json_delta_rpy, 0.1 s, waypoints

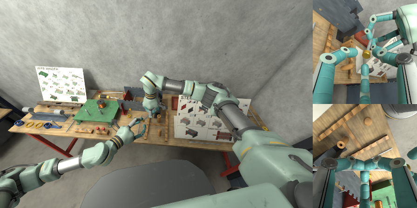R 522 -54 1002, 1 0 -100, -24 97 -1, 1, tips 0 -7 130, 5 2 130, -12 6 130. L 460 17 1012, 69 -69 -23, 16 -16 97, 34, tips 0 25 146, 22 -12 146, -22 -13 147. Base. Camera 106 -12 1522, 68 -12 -72, -16 -99 0

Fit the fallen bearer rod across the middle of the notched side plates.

{"right": {"position": {"x": 0.2, "y": -0.3, "z": 0.1}, "grip": 0.10, "thumb": {"thumb_x": 0.0, "thumb_y": 17.6, "thumb_z": -15.3}, "index": {"index_x": -23.9, "index_y": -12.9, "index_z": -26.5}, "middle": {"middle_x": 25.3, "middle_y": -14.1, "middle_z": -25.0}}, "left": {"position": {"x": 9.5, "y": -10.4, "z": -0.4}, "rotation": {"roll": 0.2, "pitch": -0.3, "yaw": 0.3}, "thumb": {"thumb_x": 0.0, "thumb_y": -0.6, "thumb_z": -0.4}, "index": {"index_x": 0.3, "index_y": -0.1, "index_z": 0.1}, "middle": {"middle_x": 0.0, "middle_y": 0.1, "middle_z": -0.3}}, "base": {"forward": -0.9, "left": -0.7, "turn_left": 0.0}}
